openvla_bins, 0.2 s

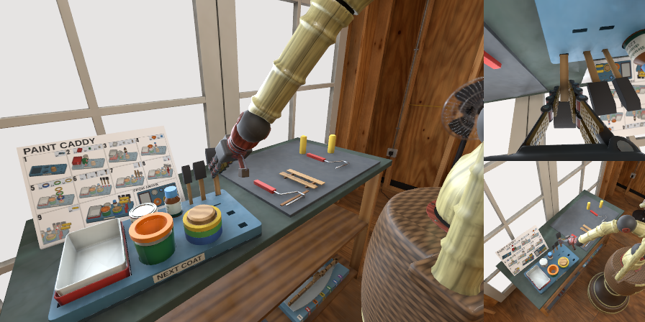R -86 31 754, -42 43 80, -85 14 -51, 19. Base. Camera 1278, -4 -93 -38

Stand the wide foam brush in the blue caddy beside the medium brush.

129 130 125 138 127 131 1 128 128 128
